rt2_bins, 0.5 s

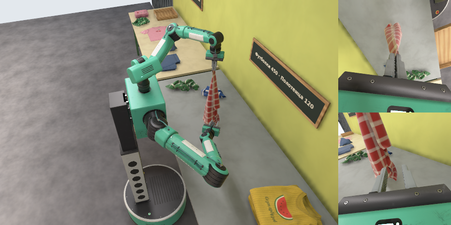R 495 -86 1087, 59 78 -18, 80 -60 2, 33. L 537 92 1411, 1 0 -100, -84 54 -1, 2. Base. Camera -23 -1190 2297, 13 73 -68, 97 -23 -6

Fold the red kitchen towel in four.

0 128 150 129 140 125 106 179 130 122 124 128 128 158 252 128 128 128
